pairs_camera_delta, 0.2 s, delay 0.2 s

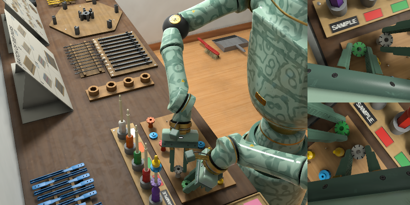R 78 206 1127, -3 98 20, -100 -4 4, 29. L 104 248 1083, -50 59 64, 16 -66 74, 29. Base. Camera 1706, 0 -75 -66

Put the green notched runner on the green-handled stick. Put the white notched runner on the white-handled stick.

R: position x=-3 y=-21 z=-15 rotation rx=+0.0 ry=+1.4 rz=+0.7 grip=-29 | L: position x=+0 y=+0 z=+0 grip=-28 | base forward=+0 left=+0 turn_left=+0.0
